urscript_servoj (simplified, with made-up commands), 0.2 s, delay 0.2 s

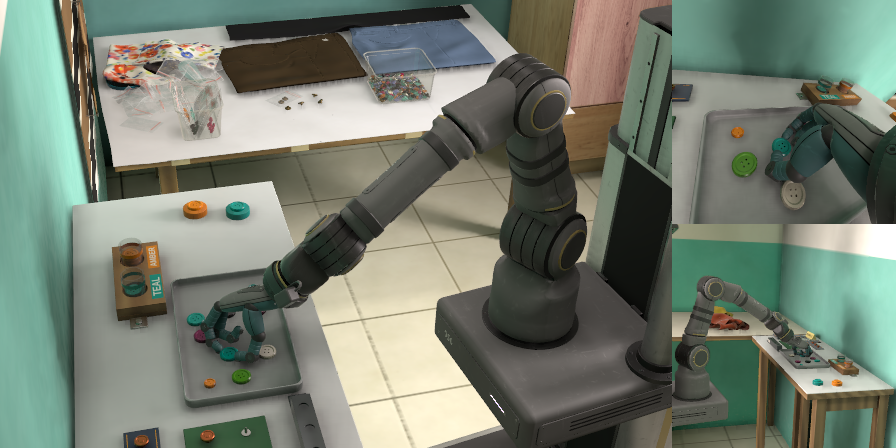R joints -22 10 -15 114 -50 23 111, 554 29 3, 37 29 -88, 62 -78 0, 12, tips 14 21 91, 15 53 92, 5 37 62. Torso joints 333. Base. Camera 758 931 847, -30 -76 -57, -93 37 0
servoj([-0.3817, 0.1684, -0.2558, 1.9944, -0.8729, 0.3929, 1.9325])
rq_move(218)
set_thumb([0.014, 0.021, 0.091])
set_index([0.015, 0.053, 0.092])
set_middle([0.005, 0.037, 0.062])
set_torso([0.333])
set_base([0.000, 0.000, 0.0000])

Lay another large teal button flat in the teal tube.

servoj([-0.2747, 0.1623, -0.2232, 1.8983, -0.6597, 0.4212, 1.6519])
rq_move(232)
set_thumb([0.014, 0.023, 0.089])
set_index([0.016, 0.051, 0.090])
set_middle([0.005, 0.037, 0.059])
